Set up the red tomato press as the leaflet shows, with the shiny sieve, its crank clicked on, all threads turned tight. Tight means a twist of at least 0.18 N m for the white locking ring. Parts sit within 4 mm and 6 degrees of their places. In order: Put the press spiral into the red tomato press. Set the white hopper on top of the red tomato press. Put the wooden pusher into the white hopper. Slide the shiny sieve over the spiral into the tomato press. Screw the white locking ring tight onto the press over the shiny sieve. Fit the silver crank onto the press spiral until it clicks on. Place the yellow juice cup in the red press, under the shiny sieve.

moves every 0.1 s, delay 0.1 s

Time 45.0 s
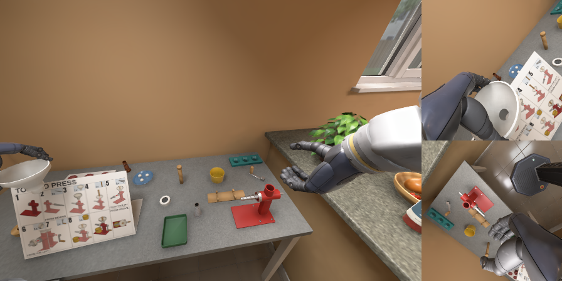C532 R553553313474535590511594467042t515518624i521576625m504575626r488576622l472578609e619555273 L361581336502600504475505403096t515519618i521391623m504394625r488397623l472399604e384585268

L549499527500509499500e506504512
L549499527500508499500e506503512
L549499527501508499500e509503518
L549498527501508499500e512503521
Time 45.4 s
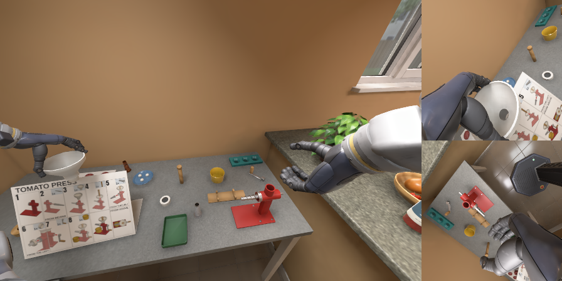C532 R553553313474535590511594467042t515518624i521576625m504575626r488576622l472578609e619555273 L382581348503600505463505407096t515519618i521391623m504394625r488397623l472399604e387587274

L549499527500508499500e513501523
L549499527501509499500
L549499527501509500500
L549499525501508500500
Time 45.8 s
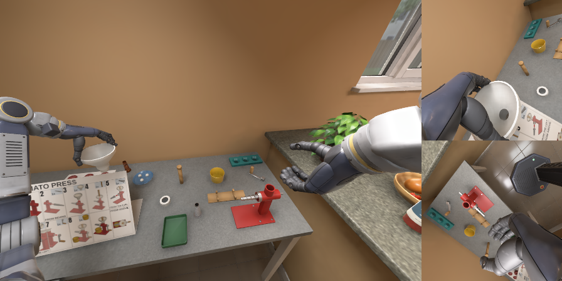C533 R553553313474535590511594467042t515518624i521576625m504575626r488576622l472578609e619555272 L400581359504600504453506412096t515519618i521391623m504394625r488397623l472399604e393588284

L550499524501508499500
L551500522500508499500
L552501519500509500500
L553501516501509500500e518497519
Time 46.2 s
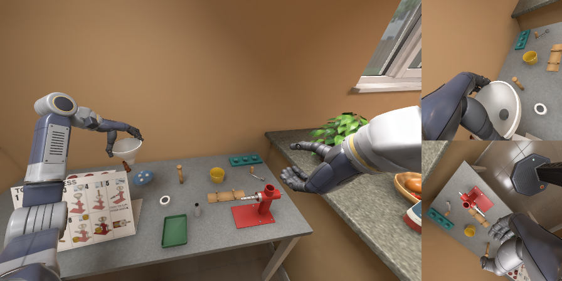C533 R553553313474535590511594467042t515518624i521576625m504575626r488576622l472578609e618555272 L422582369505600504442506419096t515519618i521391623m504394625r488397623l472399604e401587294

L554501514501509499500
L554502511501509499500
L555503508501509499500
L555503505500509500500
